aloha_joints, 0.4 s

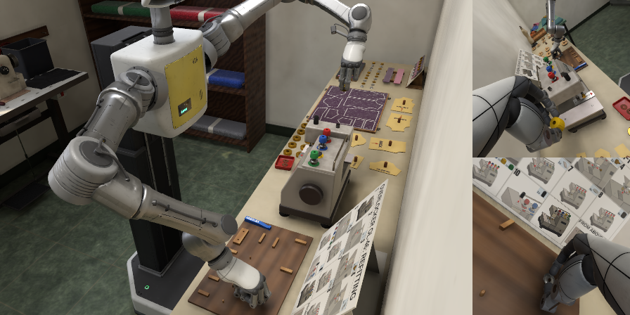R joints 66 83 -103 112 -160 33 -88, 524 -409 12, 6 0 -100, 100 1 6, 6, tips 17 35 122, 18 67 124, 7 47 76, -11 44 67. L joints 109 84 -124 93 -26 58 95, 567 321 328, 0 0 -100, -12 99 0, 13, tips 16 -35 134, 26 -67 135, 7 -61 135, -11 -47 60. Torso joints 710. Base. Camera 804 -996 894, -38 74 -55, 90 44 -4
[1.911, 1.473, -2.162, 1.625, -0.450, 1.012, 1.663, 0.13, 0.016, -0.035, 0.134, 0.026, -0.067, 0.135, 0.007, -0.061, 0.135, -0.011, -0.047, 0.060, 1.151, 1.447, -1.793, 1.960, -2.797, 0.575, -1.530, 0.05, 0.017, 0.035, 0.122, 0.018, 0.067, 0.124, 0.007, 0.047, 0.076, -0.011, 0.044, 0.067, 0.710, 0.000, 0.000, 0.000]

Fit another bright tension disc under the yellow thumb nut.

[1.911, 1.473, -2.162, 1.625, -0.450, 1.013, 1.663, 0.00, 0.011, -0.047, 0.130, 0.025, -0.061, 0.133, 0.006, -0.056, 0.133, -0.011, -0.047, 0.060, 1.158, 1.451, -1.795, 1.966, -2.789, 0.577, -1.535, 0.00, 0.018, 0.045, 0.119, 0.020, 0.058, 0.120, 0.007, 0.047, 0.071, -0.011, 0.045, 0.063, 0.710, 0.000, 0.000, 0.000]
